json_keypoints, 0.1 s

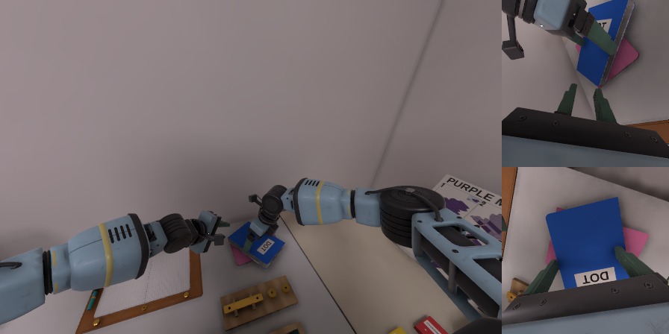R 601 -185 36, 15 25 -96, 57 -81 -12, 105. L 621 -74 100, 44 -63 -64, -37 53 -77, 32. Base. Camera 169 -27 596, 83 -27 -49, -31 -95 0
{"right": {"points": [582.4, -214.9, 151.3, 565.2, -134.2, 43.9, 636.3, -236.3, 29.0]}, "left": {"points": [568.3, 1.0, 177.2, 611.7, -60.4, 80.1, 631.1, -88.0, 120.3]}, "base": [0.0, 0.0, 0.000]}

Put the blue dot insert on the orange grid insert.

{"right": {"points": [597.6, -239.2, 148.7, 570.4, -144.9, 56.1, 637.6, -241.7, 19.9]}, "left": {"points": [570.2, 0.4, 176.4, 613.3, -60.9, 79.0, 632.7, -88.5, 119.2]}}
